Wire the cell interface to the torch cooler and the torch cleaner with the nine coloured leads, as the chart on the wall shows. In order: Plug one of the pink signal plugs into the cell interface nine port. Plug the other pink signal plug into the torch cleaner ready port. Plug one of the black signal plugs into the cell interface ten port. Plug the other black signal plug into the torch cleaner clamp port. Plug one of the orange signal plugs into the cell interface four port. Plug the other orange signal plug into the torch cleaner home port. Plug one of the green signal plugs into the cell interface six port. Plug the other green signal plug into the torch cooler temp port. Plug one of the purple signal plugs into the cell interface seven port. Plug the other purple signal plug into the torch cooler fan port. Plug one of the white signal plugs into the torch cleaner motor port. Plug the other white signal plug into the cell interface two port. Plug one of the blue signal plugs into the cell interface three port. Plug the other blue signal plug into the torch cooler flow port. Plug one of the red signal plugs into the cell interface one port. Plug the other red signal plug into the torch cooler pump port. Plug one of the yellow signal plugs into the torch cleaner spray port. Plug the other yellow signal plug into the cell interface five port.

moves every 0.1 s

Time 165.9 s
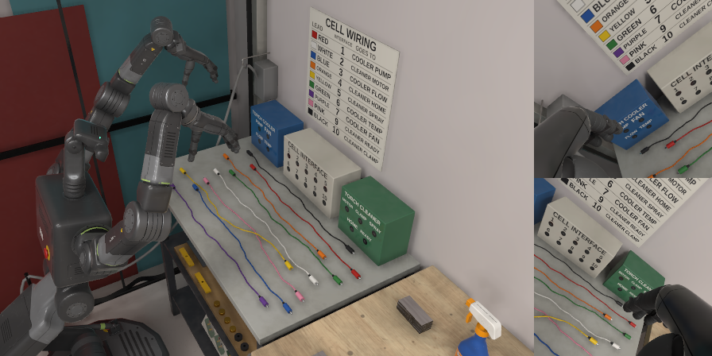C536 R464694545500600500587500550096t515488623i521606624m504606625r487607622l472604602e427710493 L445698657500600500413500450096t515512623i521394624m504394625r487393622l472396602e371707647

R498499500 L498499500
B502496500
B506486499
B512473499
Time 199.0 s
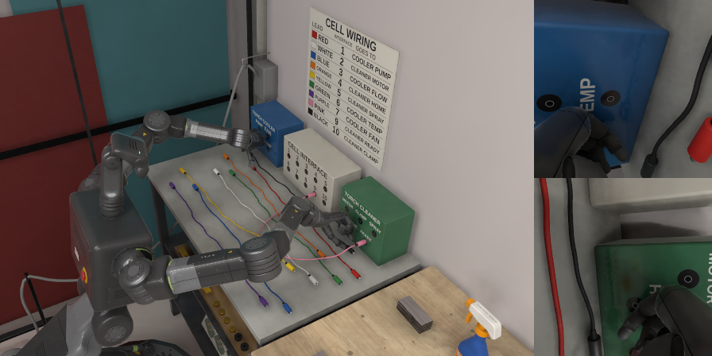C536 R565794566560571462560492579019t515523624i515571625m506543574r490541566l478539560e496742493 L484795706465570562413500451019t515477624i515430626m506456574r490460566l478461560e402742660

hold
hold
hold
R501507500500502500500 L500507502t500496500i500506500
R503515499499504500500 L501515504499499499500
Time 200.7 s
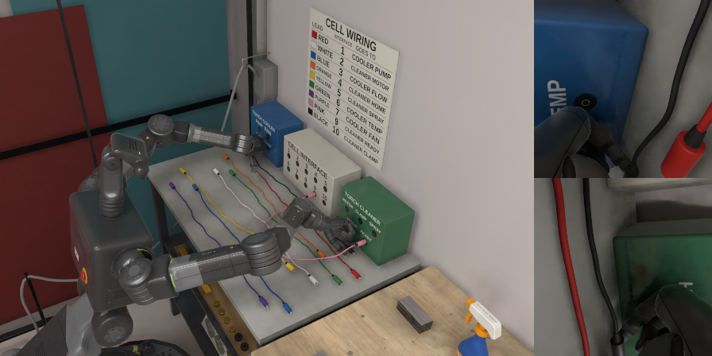C536 R567802566550571451573495568012t512527624i515566626m506543574r490541566l478539560e496746502 L485802708464571561414500449001t515466624i516443626m506456571r490460563l479461557e405747660

R498501500498512502500t503504500i501494500 Lm500500497
R499501500498512502500t502504500i501492499 Lm500500497r500500497l500500498
R500502499498512502500i501491499 Lm500500497r500500497l500500498
R500502500498510502500t501504500i501492499
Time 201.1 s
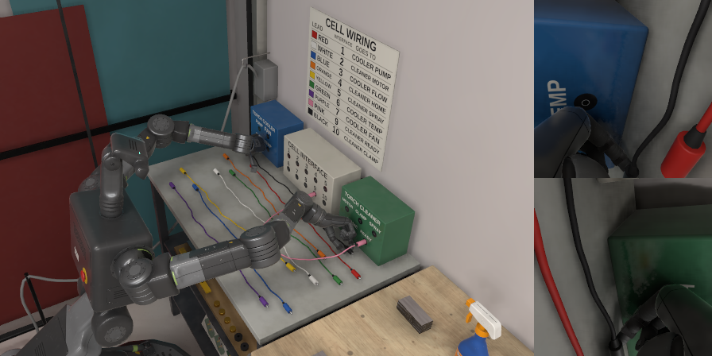C536 R567802566542571443582498557006t514532624i515563626m506543574r490541566l478539560e496747510 L485802708464571561414500449002t515467624i516444626m506456568r490460560l479460554e405747660

R499502499499506502500t501504500i501492499 Lm500500497r500499498l500499498
Ri501491499
R499502498500501501500t501505499i502489497r500500499
R499499497t502516494i504478491m500500497r500500497l501501498 L498497499m500499498r499499499l500499499e500495498
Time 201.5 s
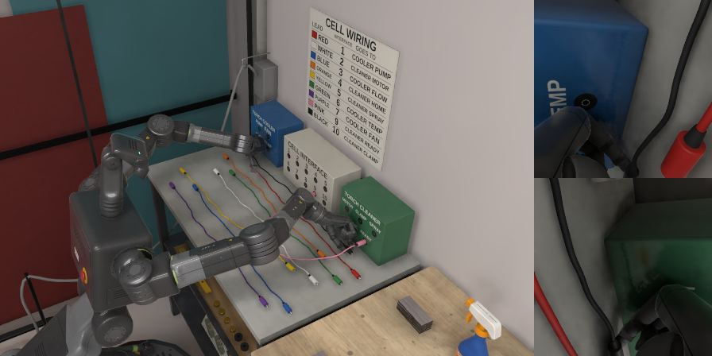C536 R566801566537571440586499551003t515534625i515560627m506543574r490541566l478539560e495748513 L485802708464571561414500449002t515467624i516444626m506456565r491459558l479459552e405747660

R497493496t503527488i506468484 L497491497e499494499
R495486495500496501500t504529486i507468483m500500497r500500497l501500497 L495481492499504500500e490487502
R494480495500490500500t503528488i505472487m500500497r500500497l501500497 L494470484500511499500t503476491i505526488m500500499r500499499
R492479495500484500500t502520493i503480492m500500497 L493465473500517499500t502484495i503518493m500500499l500499499
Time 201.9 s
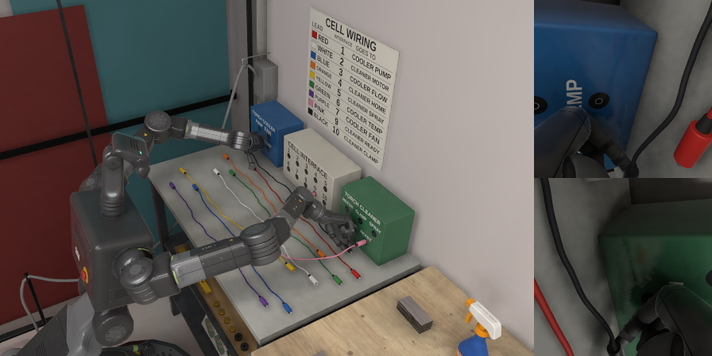C536 R565798565539571441583500555001t515534624i516557626m506544571r490541562l479539557e495745509 L484796705467571562411500454002t515467624i516443626m506455563r490458557l478458551e400742661

R492480494500482500500t502514496i503485495m500500497r500500497l500500498 L496467460500519500500t502485496i503517494r500499499
R493482494500481500500m500500497r500500497l500500498e500488467 L502474450500519500500r500499499
R493483494500482500500t502516495i503483494m500500497l500500498e499489469 L510483445500519501500t503481494i504520492e492487498
R492483494500482501500t502516495i502485494m500500497r500501497l500501498e498491469 L516491444500519501500t503478492i504523490l500501500e502490495
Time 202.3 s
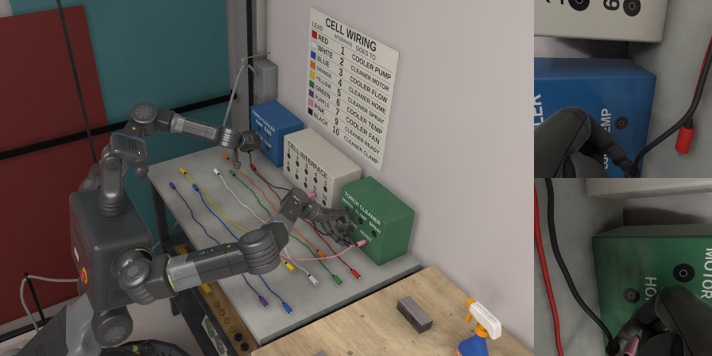C536 R563791564553570452567500574002t515533624i517558626m506544567r490540559l479540554e495740496 L484786688484571569403500478003t515467625i519444626m506455562r490457556l478457550e392736663

R491482494500482501500m500500497l500501498e497493468 L520493445499519500500t504475490i502526488e508491493
R491482493500481500500m500500497r500501498e496494468 L522496446499519500500t506477492i498524489
R491482493501481500500 L524497447499519500500t508485495i500517493
R491483493501481500500m500501498r500501499l500501499 L525499447500519500500i502516493
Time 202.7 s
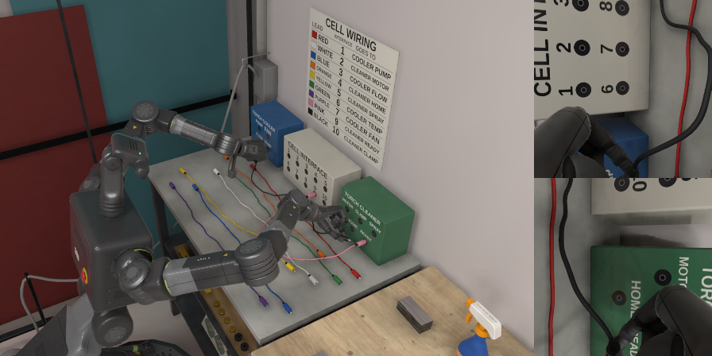C536 R560784562563570466547500588002t515534624i516558626m507544564r490541557l478541552e493737484 L493785668502571570400500503003t514467625i516444626m506455562r490457555l478458550e395733660

R491483493500482501500 L525499448500519500500i502516494e519499490
R491483493500482501500t502517494i502484494r500501499 L526500448500519500500t503483495e520499489
R491483493500482501500t502516495i502485495 L526500450499519500500e519499489
R491483493500481500500 L526501450499519499500e520500488
